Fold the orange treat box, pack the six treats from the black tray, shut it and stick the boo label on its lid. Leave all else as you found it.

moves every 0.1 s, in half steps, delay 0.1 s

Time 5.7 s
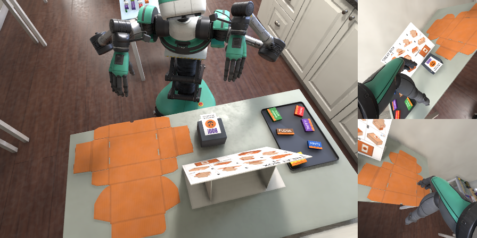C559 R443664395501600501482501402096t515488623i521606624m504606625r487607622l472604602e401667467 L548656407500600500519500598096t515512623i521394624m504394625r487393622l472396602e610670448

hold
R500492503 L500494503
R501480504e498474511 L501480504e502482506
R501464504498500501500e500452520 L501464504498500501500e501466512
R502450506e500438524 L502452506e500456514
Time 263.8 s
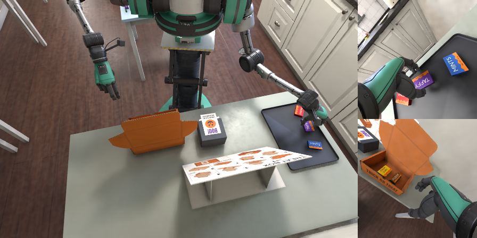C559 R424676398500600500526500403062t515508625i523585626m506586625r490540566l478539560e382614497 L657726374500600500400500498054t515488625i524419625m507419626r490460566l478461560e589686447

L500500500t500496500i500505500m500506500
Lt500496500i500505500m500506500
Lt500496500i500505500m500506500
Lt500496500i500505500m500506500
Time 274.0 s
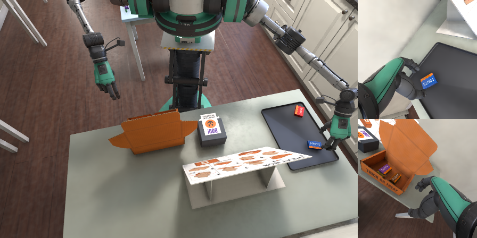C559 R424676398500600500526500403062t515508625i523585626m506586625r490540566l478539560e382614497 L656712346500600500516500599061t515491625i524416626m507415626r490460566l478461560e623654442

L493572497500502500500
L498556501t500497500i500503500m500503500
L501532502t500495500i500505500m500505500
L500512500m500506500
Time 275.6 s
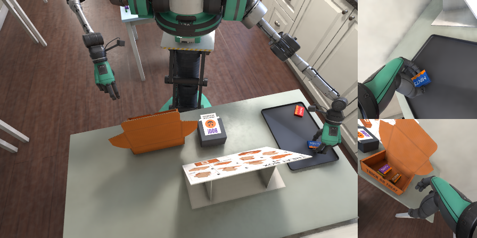C559 R424677398500600500526500403062t515508625i523585626m506586625r490540566l478539560e382614497 L655727345500600499517501599037t515482625i524430626m506429625r490460566l478461560e616657435

Lt500496499i499503499
Lt500490499i499504499m500502500r500500499l501500499
Lt501486498i499505499m500504499r500500497l501500497
L501496502t502486498i499506499m500505499
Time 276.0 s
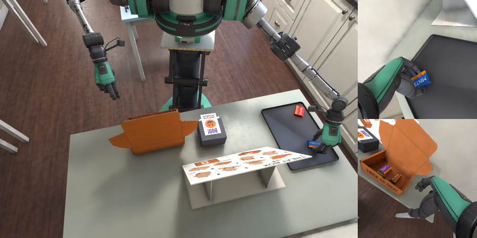C559 R424676398500600500526500403062t515508625i523585626m506586625r490540566l478539560e382614497 L655727345500600500517500598035t514480625i524432626m506430625r490460565l479461559e616657435

L498454501i499508498m500506498r500500497l501500497
L491410501500502500500i499509498r500500497l501500497
L464408516500506500500
L429430528500512500500r500500497l500500498e549478578
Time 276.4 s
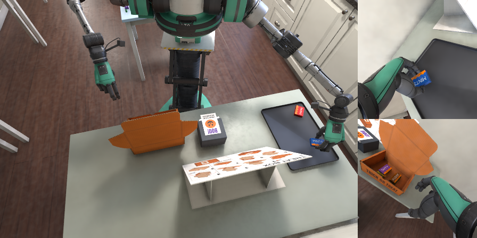C559 R424677397500600500526500403062t515508625i523585626m506586625r490540566l478539560e382614497 L655717345500600500518500598033t515480625i524432626m506431625r491460562l480461556e621656441

L399456540501518502500t501487497r499500497l500500498
L380474549501520504500
L372482552501522504500
L372480552501522502500r500499499l500499499
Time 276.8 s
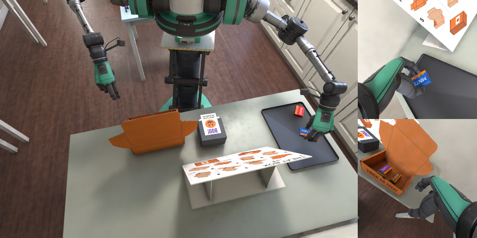C559 R424676398500600500526500403062t515508625i523585626m506586625r490540566l478539560e382614497 L632706355501600500530500595033t515480624i524432626m507431625r490460558l479461553e630651461

L374480554501522502500
L376480554502522503500
L378480553502522503500r500499499l500499499
L376480554501522502500
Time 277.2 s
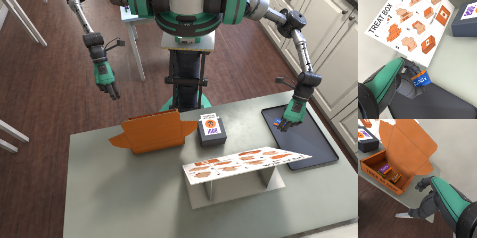C559 R424676398500600500526500403062t515508625i523585626m506586625r490540566l478539560e382614497 L609702364501600500543500590033t515480624i524432626m507431625r490460558l479460552e631651468

L376480554501520502500
L377480551502520503500r500499499l500499499
L375484542501524502500
L376488532500526503500
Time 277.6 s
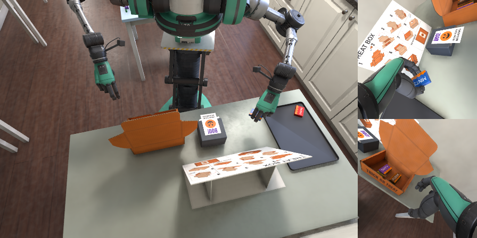C559 R424676398500600500526500403062t515508625i523585626m506586625r490540566l478539560e382614497 L578698376501600500559499581033t515480624i524432626m507431625r490459556l478459551e631651469

L381492519500526503500t502487498r499498499
L387496507501526502500e476528431
L384498499501528502500e448570431
L371498499500530503500
